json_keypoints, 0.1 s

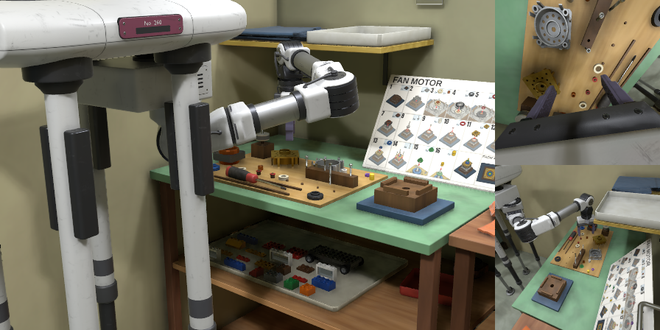R 728 66 910, -1 0 -100, -84 -55 1, 85. Base. Camera -696 -983 1309, 73 62 -27, 64 -77 -2
{"arm": {"points": [728.9, 66.0, 1030.2, 771.9, 94.5, 909.8, 683.9, 37.2, 910.6]}, "base": [0.0, 0.0, 0.000]}

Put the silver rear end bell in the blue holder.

{"arm": {"points": [768.2, 29.7, 1011.2, 817.2, 51.0, 891.6, 721.4, 8.2, 890.8]}, "base": [-0.1, -0.2, 0.000]}
